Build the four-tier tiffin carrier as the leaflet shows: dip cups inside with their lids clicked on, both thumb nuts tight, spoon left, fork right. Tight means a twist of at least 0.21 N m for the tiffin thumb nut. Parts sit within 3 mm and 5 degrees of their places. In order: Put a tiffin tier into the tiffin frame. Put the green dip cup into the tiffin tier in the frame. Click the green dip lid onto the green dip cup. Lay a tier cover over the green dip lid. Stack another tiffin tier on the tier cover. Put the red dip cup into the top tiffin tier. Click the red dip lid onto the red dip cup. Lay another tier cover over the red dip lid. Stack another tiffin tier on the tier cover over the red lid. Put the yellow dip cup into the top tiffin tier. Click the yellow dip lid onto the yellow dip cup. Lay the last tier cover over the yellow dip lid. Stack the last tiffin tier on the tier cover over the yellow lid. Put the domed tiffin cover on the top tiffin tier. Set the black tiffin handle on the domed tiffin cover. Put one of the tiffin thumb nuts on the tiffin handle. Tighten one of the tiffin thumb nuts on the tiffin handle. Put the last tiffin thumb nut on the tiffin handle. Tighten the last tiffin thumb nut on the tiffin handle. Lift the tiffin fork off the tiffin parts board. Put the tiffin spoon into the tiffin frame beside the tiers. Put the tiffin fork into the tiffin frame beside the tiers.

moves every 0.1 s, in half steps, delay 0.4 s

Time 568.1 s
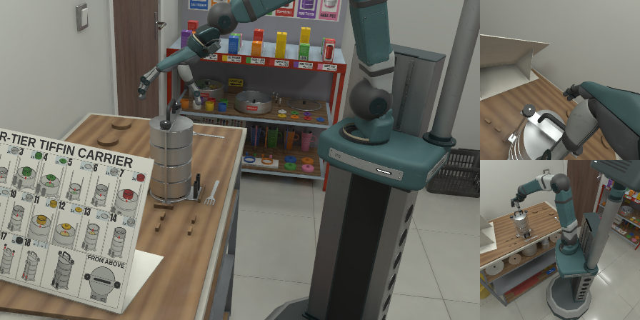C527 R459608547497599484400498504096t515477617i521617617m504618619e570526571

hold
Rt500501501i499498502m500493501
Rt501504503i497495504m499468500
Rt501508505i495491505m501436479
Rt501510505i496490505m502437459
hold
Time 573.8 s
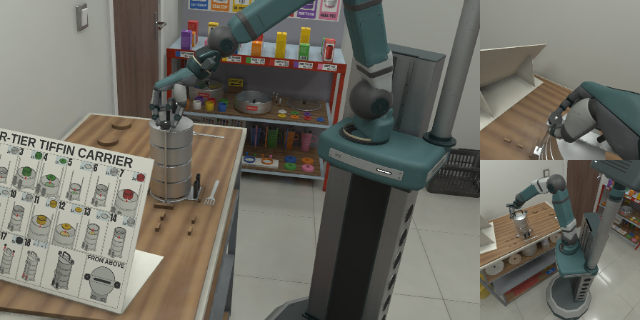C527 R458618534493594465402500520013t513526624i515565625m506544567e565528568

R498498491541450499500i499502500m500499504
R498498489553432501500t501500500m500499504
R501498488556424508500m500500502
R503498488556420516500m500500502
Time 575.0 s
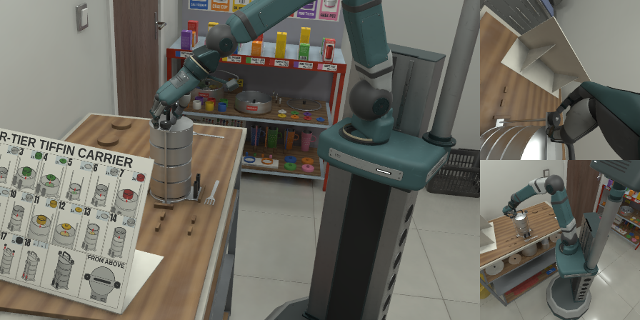C527 R458618533469591528431498427017t515524624i515569625m507543574e566528566

R498500500497504495500t501511498i502491497m500500498
R496498501484520478500t502518496i503484495m500500497
R491494502470540459500t502519495i503483495
R487494503460556450500m500500497
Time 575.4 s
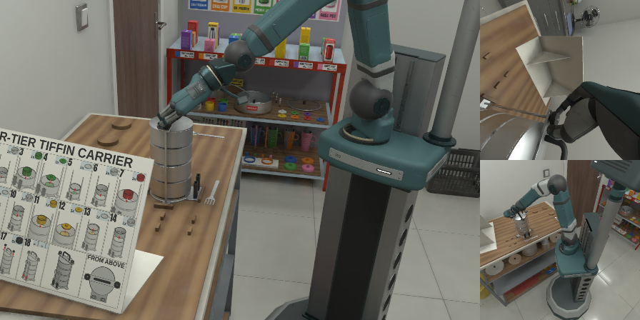C527 R458618533441574532451500413014t515525624i515566625m507543574e569527567

R489496506453568453500t502519494i502483494m500500497
R490496508449576462500m500500497
R492498510445582470500m500500497
R496500511443582478500
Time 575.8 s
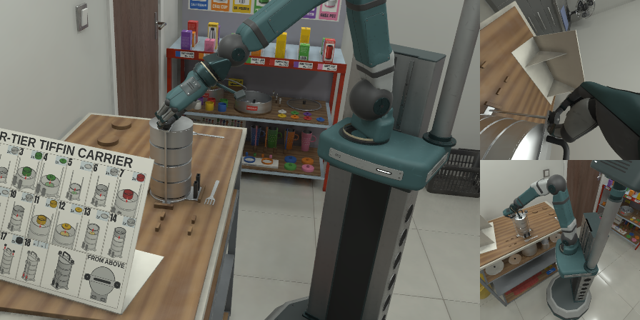C527 R458618533463588529436499423011t515528624i517564625m507544571e566528566

R497500512444580486500t504519495m500500497
R501500513446572495500
R502502511449564501500t503514496i501487496
R503502507467540503500t500505499i500496499m500500501
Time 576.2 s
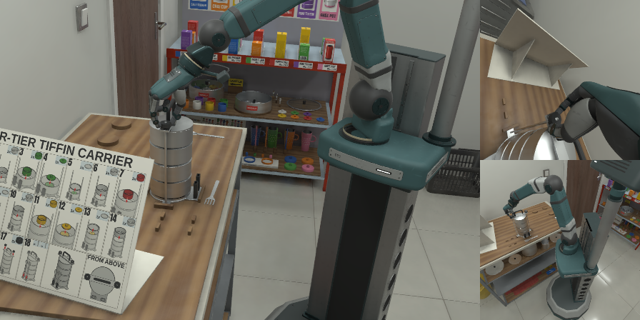C527 R457618533495600508408499461011t514528624i516563625m507544568e562529566

Rt499499500i500501500
Rt500497500i501503500
Rt500497500i501503500m500500501
hold
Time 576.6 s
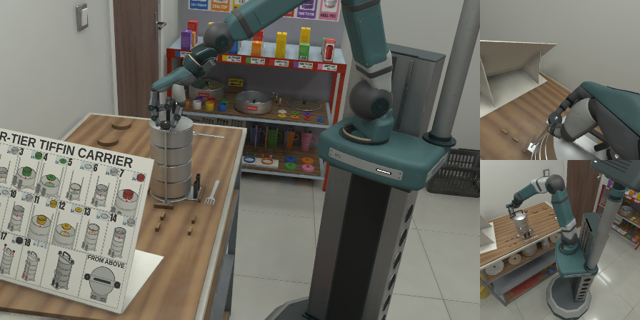C527 R457618534496596471401500513011t514528624i515563625m507544565e565528568

Ri500501500
Rt501499500i500502500m500500504
R500500500504496499500i499502500m500500505
R497498495521474498500m499500505
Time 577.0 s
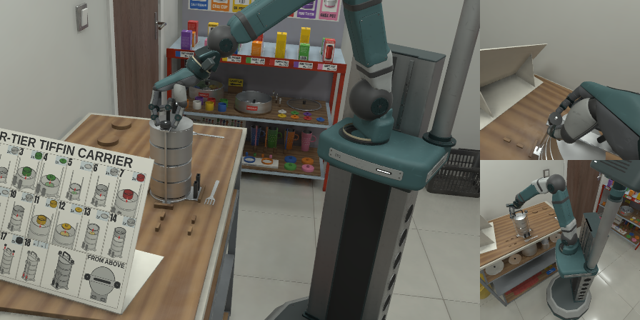C527 R458618534493594466402500520015t514525624i516567625m507544567e565528568

R496498491541450499500m499500504
R496498489553432501500
R501498488556424508500i500501500
R504498489555420518500
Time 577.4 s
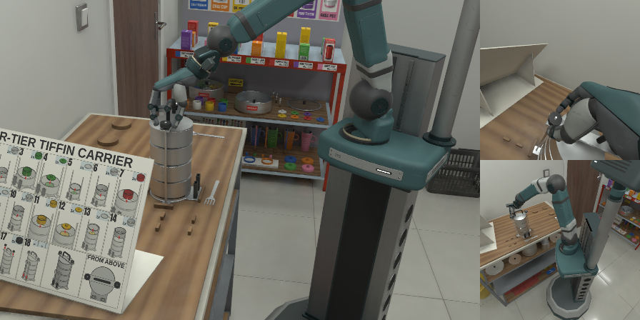C527 R458618534496596471401500513018t514524624i515569625m507543571e565528568

R508500490554420526500
R510502490552422534500
R512506492550426542500t501504500i500496500
R511506494547436549500
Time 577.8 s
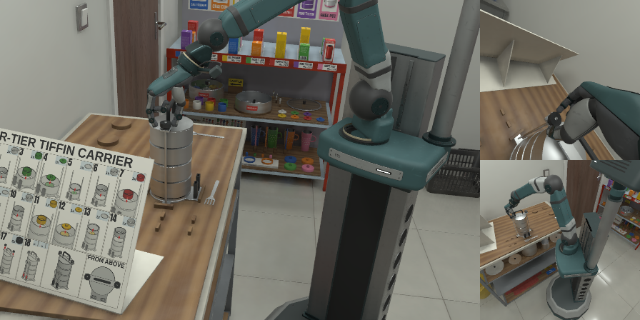C527 R457618534495600508408499461018t515524624i515571625m506543574e562529566

R511506496539448549500
R509502498524470532500t500499500i500496500
R502502498510488512500
R498500500502498502500i499496500
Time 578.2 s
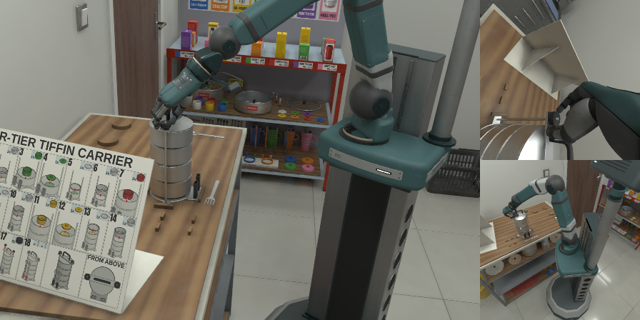C527 R458618533457585531440499420015t515526624i515568625m506543574e567527566

R498500500497504497500i500496500
R496496501484520478500i500496500
R491496502470540457500t500507499i501494498
R487496505458556450500t501514497i502487496m500500497
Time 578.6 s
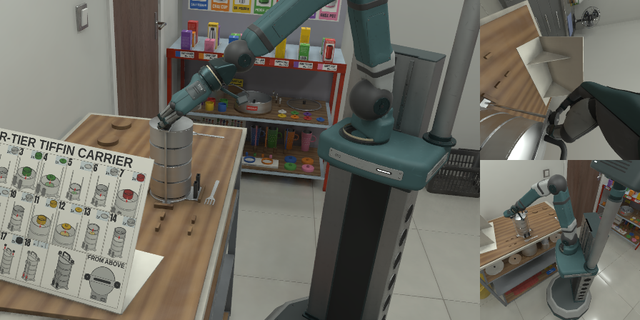C527 R458618533441574532452500412015t516525624i516566625m506543574e569527567

R488496508453568453500t502520494i503482493
R490496508449576460500t502518495m500500497
R492498510445580470500t502518495i502482494m500500497
R496498511445582480500t503518495m500500497
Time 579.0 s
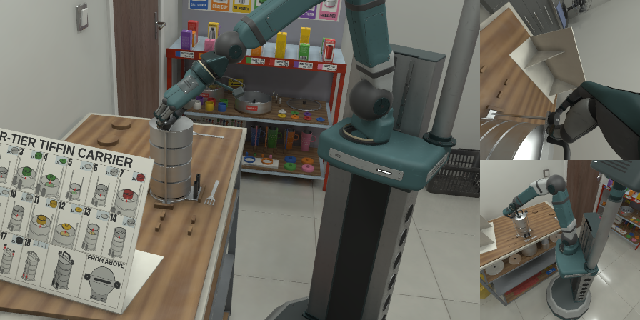C527 R458618533463588530436499423012t515526624i516563625m506543574e567527566

R499500512444580486500m500500497
R501502513444574494500
R504502511451564502500t503514497i502487496m500500498
R504502509469540503500t501505499i501496499m500500501
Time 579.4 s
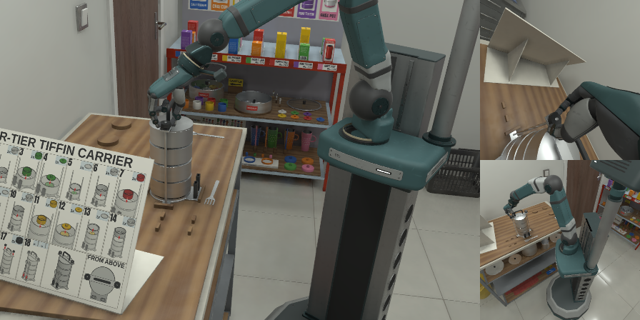C527 R457618533498600503405499468011t514527624i515562625m506544570e562529566

R501502504487516501500t500499500i500501500
Rt500496500i500503500
Rt500496500i500503500
Rt500497500i500503500
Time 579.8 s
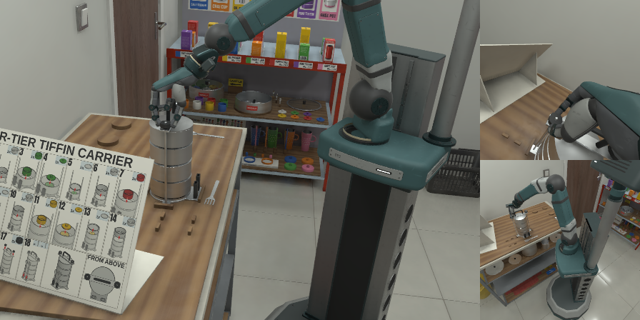C527 R457618534493594466402500519011t514527624i515563625m506544567e565528568

Rt500499500i500503500m500500501
Rt501500500i500503500m500500502
Rm500500502
Rm500500502
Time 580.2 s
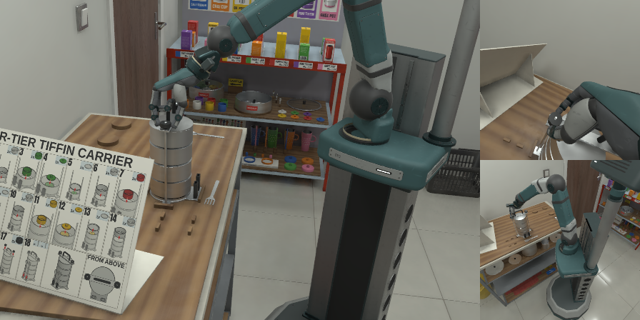C527 R457618534493594465402500520016t514524624i516566625m506544569e565528568

Ri500501500m500500502
Rm500500502
Rm500500502
Rm500500502
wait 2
